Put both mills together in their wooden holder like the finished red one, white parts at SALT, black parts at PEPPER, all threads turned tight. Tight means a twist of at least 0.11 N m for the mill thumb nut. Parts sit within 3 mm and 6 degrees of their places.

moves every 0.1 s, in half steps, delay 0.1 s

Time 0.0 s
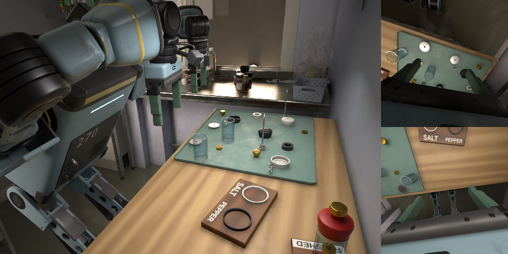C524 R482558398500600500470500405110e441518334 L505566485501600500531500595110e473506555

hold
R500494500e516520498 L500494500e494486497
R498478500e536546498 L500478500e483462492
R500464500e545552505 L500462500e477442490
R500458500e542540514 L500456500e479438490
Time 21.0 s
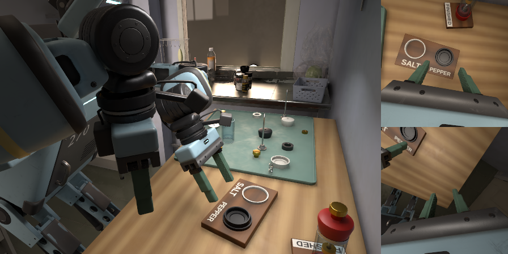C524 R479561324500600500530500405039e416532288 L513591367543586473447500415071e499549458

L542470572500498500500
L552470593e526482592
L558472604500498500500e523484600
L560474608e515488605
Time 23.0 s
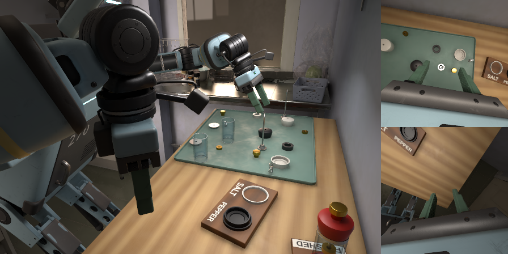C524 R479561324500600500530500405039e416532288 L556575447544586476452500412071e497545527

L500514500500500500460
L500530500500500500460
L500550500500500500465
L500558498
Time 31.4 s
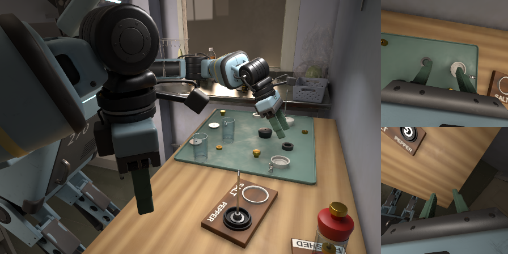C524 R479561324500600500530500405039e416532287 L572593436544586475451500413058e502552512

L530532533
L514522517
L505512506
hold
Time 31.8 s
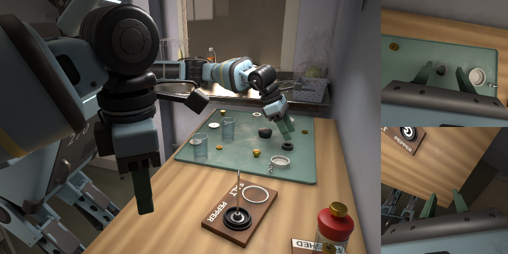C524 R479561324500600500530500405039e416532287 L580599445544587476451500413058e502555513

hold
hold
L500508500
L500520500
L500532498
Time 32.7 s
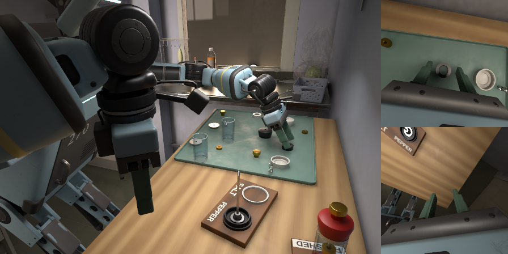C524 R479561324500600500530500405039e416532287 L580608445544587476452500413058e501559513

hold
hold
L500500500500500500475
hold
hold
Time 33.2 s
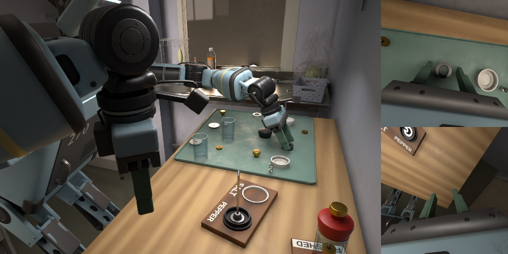C524 R479561324500600500530500405039e416532288 L580609445544587476452500413058e501560513

hold
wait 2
L500498500500500500495
L500486500
L500472500
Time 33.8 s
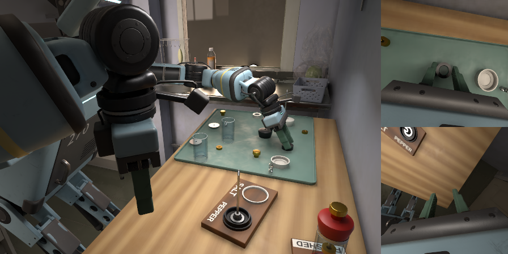C524 R479561324500600500530500405039e416532288 L580609445544587476452500413037e501560513

L500456500
L498446498
L488446485
L476454468
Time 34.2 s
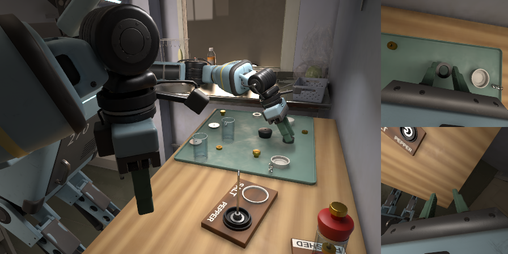C524 R479561324500600500530500405039e416532288 L580600445544586476452500413037e501556513

L460456442
L447456419500502500500e509476469
L436458406e511472457
L433460403500502500500
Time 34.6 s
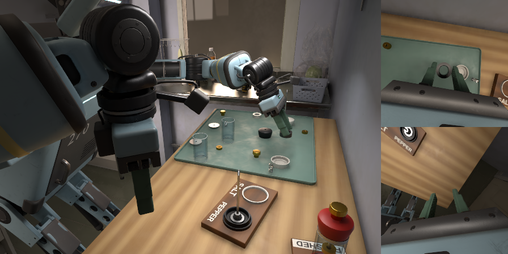C524 R479561324500600500530500405039e416532288 L572590433544586476451500413037e503551509

L431462403
L431464403500502500500
L431466403
L431466401498502500500
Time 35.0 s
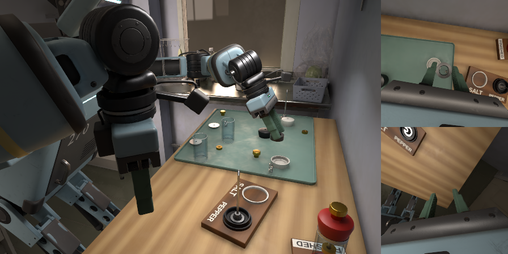C524 R479561324500600500530500405039e416532288 L557582412544586475450501413037e505547497

L433466401498504500500
L433464403
L431464403500502500500
L431466401500502500500
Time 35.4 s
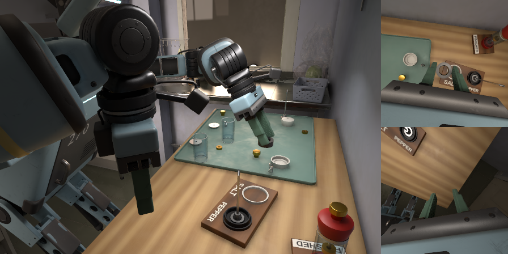C524 R479561324500600500530500405039e416532288 L543575391543586474449500414037e505542480

L433470403
L436472408500502500500
L445480423
L457488440500502500500
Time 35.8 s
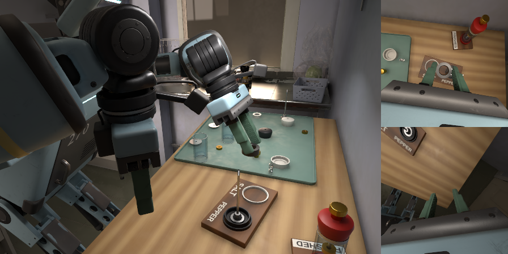C524 R479561324500600500530500405039e416532288 L528568370543586474448500415037e499537460

L474500463
L486508479
L495508492
hold
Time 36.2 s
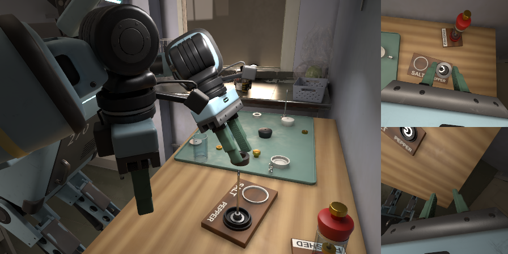C524 R479561324500600500530500405039e416532288 L522568360543586473447500415037e495536451

L500500500
hold
L500502500
L500512500
L500528500
L500554500
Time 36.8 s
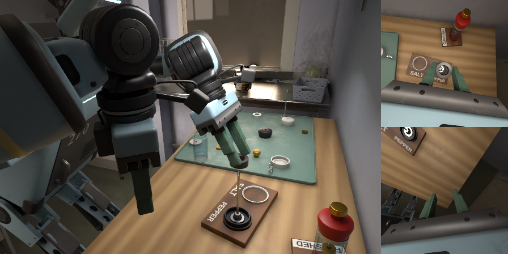C524 R479561324500600500530500405039e416532288 L522569360543586473447500415037e495536451

L500576500
L500590500
L500592498
L500584500
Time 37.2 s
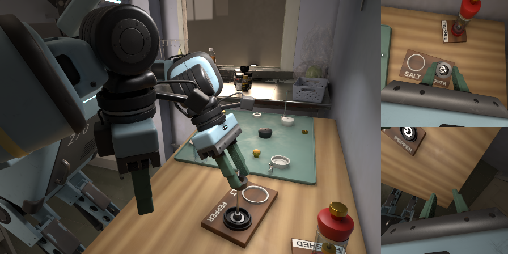C524 R479561324500600500530500405039e416532288 L522584360543586473447500415037e496544452

L500572500
L500552500e498522502
L500536500e500510502
L500524502e500508502
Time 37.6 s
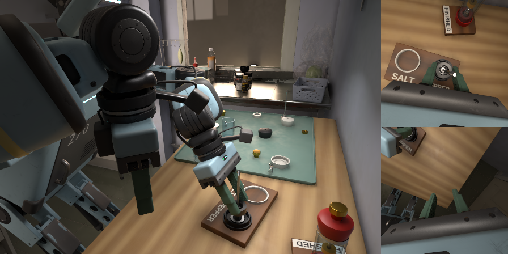C524 R479561324500600500530500405039e416532287 L522599360543586473447500415037e496552452

L500520502
hold
hold
hold
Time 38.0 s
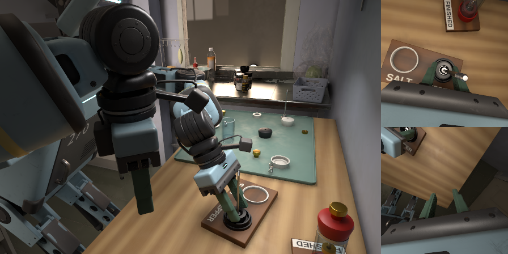C524 R479561324500600500530500405039e416532288 L522604360543586473447500415037e496554452

hold
L500500500
L500500500500500500516
hold
hold
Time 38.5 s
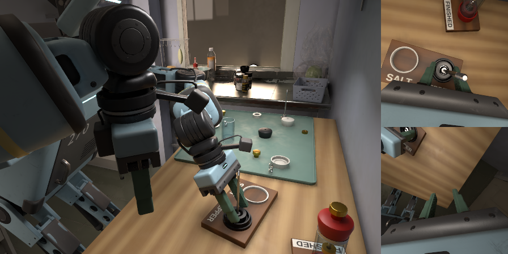C524 R479561324500600500530500405039e416532287 L522604360543586473447500415049e496554452

hold
L498494500
L496480502
L481464512
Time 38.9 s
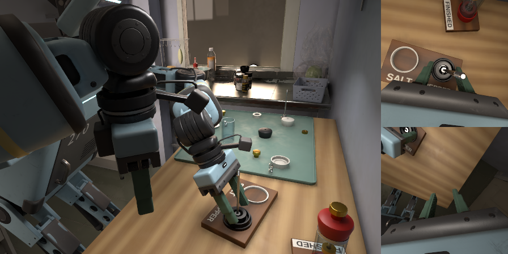C524 R479561324500600500530500405039e416532287 L522603360543586473447500415053e496554452

L461450526
L453446531
L466448524
L482458524
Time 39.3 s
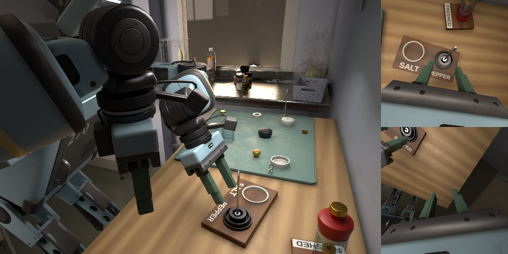C524 R479561324500600500530500405039e416532287 L514592365543586473447500415053e498549456

L498466534
L509476561500498500500
L514482593500496500500
L518486615500496500500
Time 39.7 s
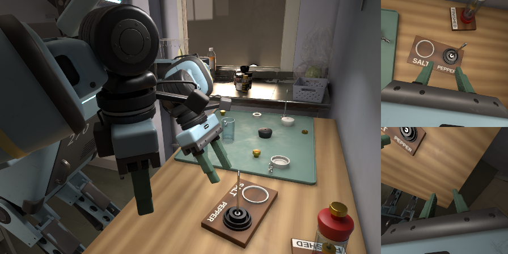C524 R479561324500600500530500405039e416532287 L514585375543586473448500415053e501545464

L519490625500494500500
L520494629
L520494629502496502500e502496627
L522494630502494502500e492492630
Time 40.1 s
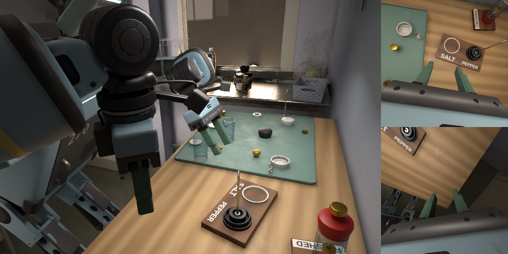C524 R479561324500600500530500405039e416532287 L518583402544586474450500413053e505546489

L520496631500494500500
L520498631500494500500
L520494629
L520494629502496502500
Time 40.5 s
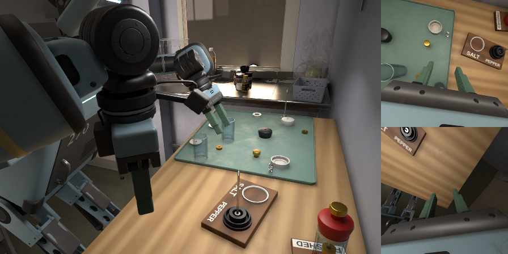C524 R479561324500600500530500405039e416532287 L522582430545586476454500411053e501545516

L520496629502494502500e436496620
L520496629500494500500e425494611
L520496631500494500500e415496606
L520498631502494500500
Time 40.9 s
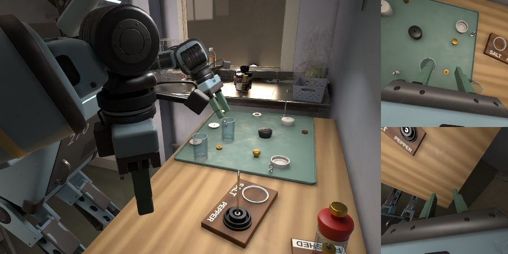C524 R479561324500600500530500405039e416532287 L526581458546586478457500410053e487545542

L520506629502494500500
L519522623
L518540615500496500500
L516556591500496500500
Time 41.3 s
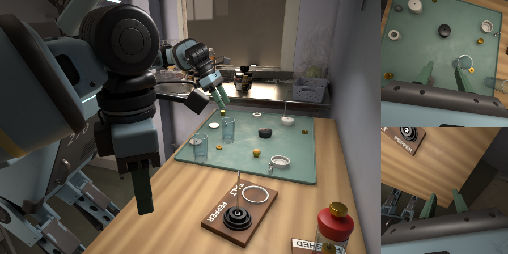C524 R479561324500600500530500405039e416531287 L530584485547586480460500408053e467546561

L510568559
L505564530
L501546510
L500526502
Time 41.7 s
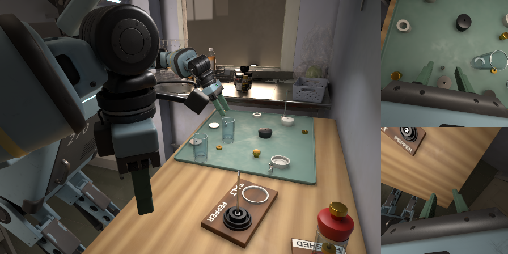C524 R479561324500600500530500405039e416531287 L531597497547586481461500408053e456548566

L500510500500498500500
hold
hold
hold
L500508498500500500479
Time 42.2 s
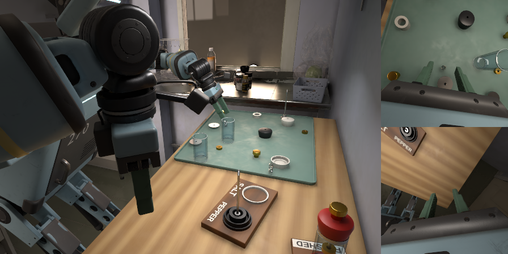C524 R479561324500600500530500405039e416531287 L531599497547586481462500407053e456549566

L500520498
L500534498
L500540498
L500534500
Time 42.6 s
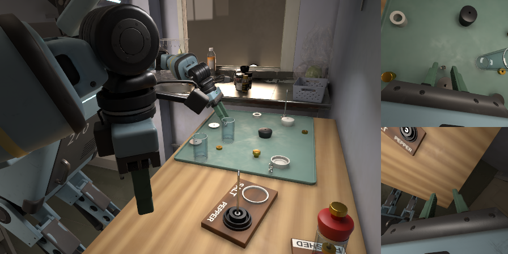C524 R479561324500600500530500405039e416531287 L531605496547586481462500407032e456549566

L500522500
hold
hold
L500500502
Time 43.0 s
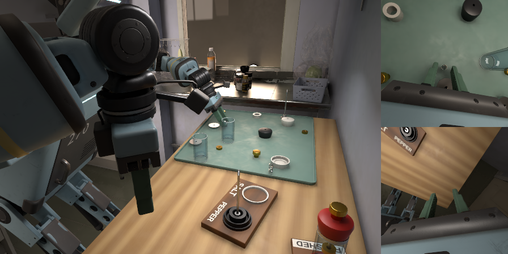C524 R479561324500600500530500405039e416531288 L531609496547586481462500407032e457551566

hold
L500500500500500500477
hold
hold
hold
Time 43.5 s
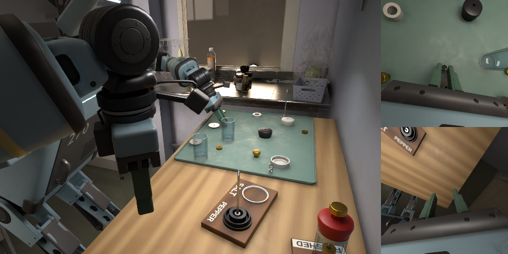C524 R479561324500600500530500405039e416531287 L531609496547586481462500407012e457551566

L500498500
L500488500500500500497
L500472500500500500497
L500448500500500500497
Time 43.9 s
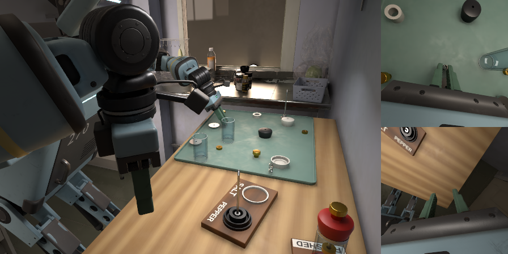C524 R479561324500600500530500405039e416531287 L531607496547586481462500407012e457550566

L499430494500500500497
L497424472500502500497
L494430446500504500497e542486479
L491442418500504502497
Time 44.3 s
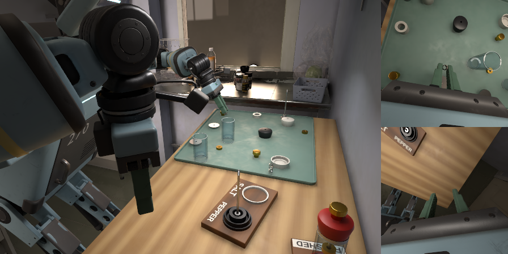C524 R479561324500600500530500405039e416531287 L531592492547586480461500408012e458548566

L489452397500504500497
L487464383500504500497
L487474381500504500497
L487478381500504500497
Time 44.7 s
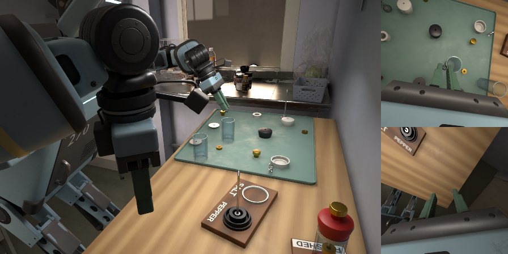C524 R479561324500600500530500405039e416532288 L528583470546586479459500409012e474546555

L485482381500504500497e582488403
L485482379500504500497e574482400
L485484379500504500497
L485484381500506500497
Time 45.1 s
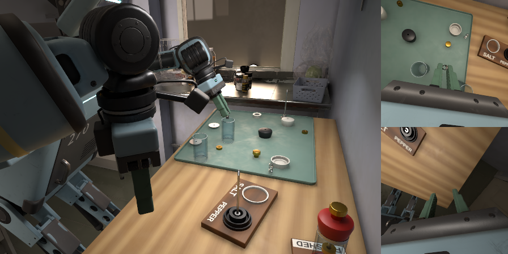C524 R479561324500600500530500405039e416532288 L526578444545586478456500410012e492544535

L487484381500506500497
L487482379498504500497e536484382
L485482379498504500497e525482381
L485482381500506498497e515482382
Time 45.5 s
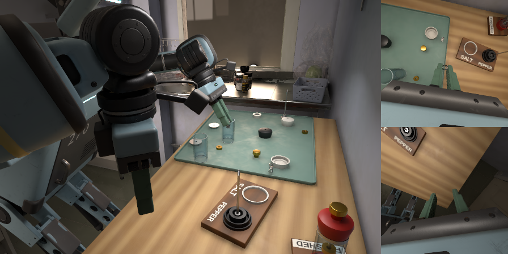C524 R479561324500600500530500405039e416532288 L523575418544586476453500412012e503541510

L485482381500506498497e506480387
L485482379498504500497
L485484381498504500497
L485486383500506500497
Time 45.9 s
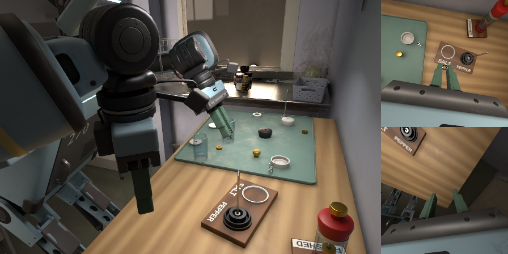C524 R479561324500600500530500405039e416531288 L520571392543586475450500413012e505537485

L488484387500506498497
L489486403498504498497
L492488424498502500497
L495492450500502500497
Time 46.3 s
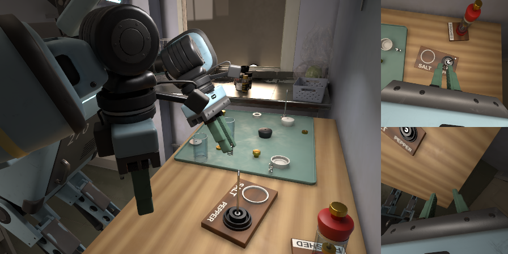C524 R479561324500600500530500405039e416532288 L517568369543586474447500415012e499535462

L497494468500502498497
L498498486498502498497
L502500496498500500497
L502500502500500500497
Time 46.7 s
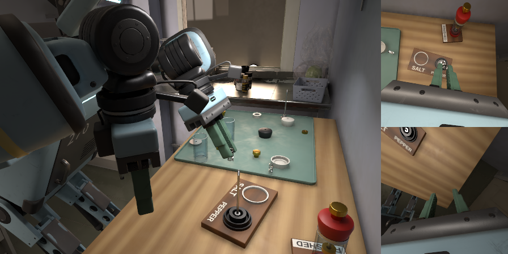C524 R479561324500600500530500405039e416532288 L516567363543586473446500416012e496534454

L500500500500500500497
L500500500500500500497
L510504495500500500497
L517508490500500500497
L517512488500500500497
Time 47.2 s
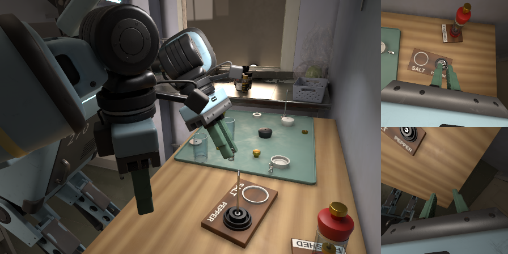C524 R479561324500600500530500405039e416532287 L517568363543586473447500415012e496534454

L513514489500500500497
L509516493500500500497
L504520498500500500497
L500532500500500500497
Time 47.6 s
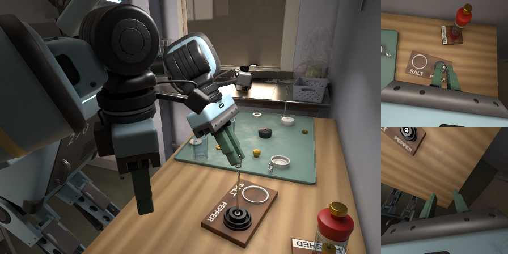C524 R479561324500600500530500405039e416532287 L520571361543586473447500415012e495536452

L500544500500500500497
L500558500500500500497
L500570502500500500497
L500576500500500500497
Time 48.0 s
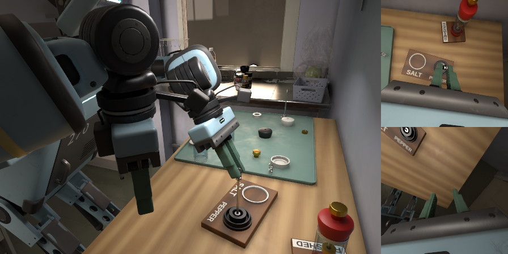C524 R479561324500600500530500405039e416532287 L520580361543586473447500415012e496541452

L500572500500500500497
L498562500500500500497
L500548500500500500497
L500534500500500500497
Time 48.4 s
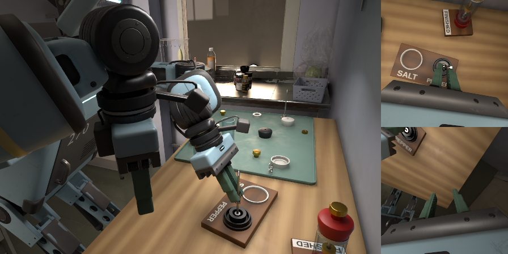C524 R479561324500600500530500405039e416532287 L520595361543586473447500415012e496549453

L500522500500500500497
L500510500500500500497
L500502500500500500497
L500500500500500500497
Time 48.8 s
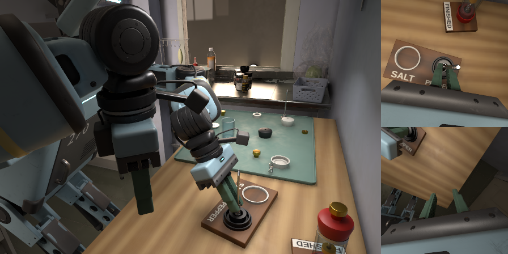C524 R479561324500600500530500405039e416532287 L521600361543586473447500415012e496552453

L500500500500500500497
L500500500500500500530
hold
hold
hold
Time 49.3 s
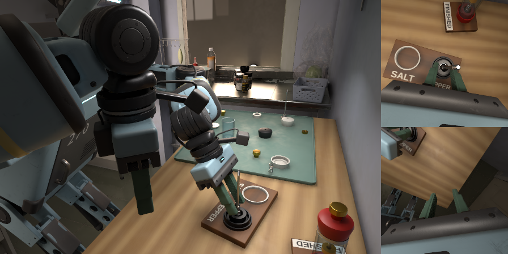C524 R479561324500600500530500405039e416532287 L520600361543586473447500415037e496552453

L500498500
L498488502
L492474505
L474458517
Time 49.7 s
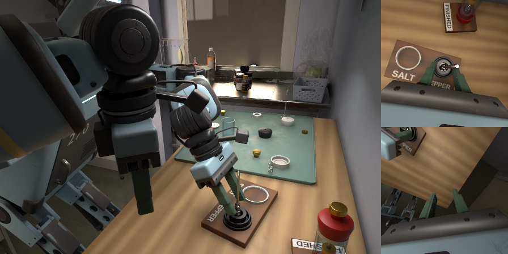C524 R479561324500600500530500405039e416532287 L520598361543586473447500415042e496551453

L457450529
L459448529
L470452521
L484464522
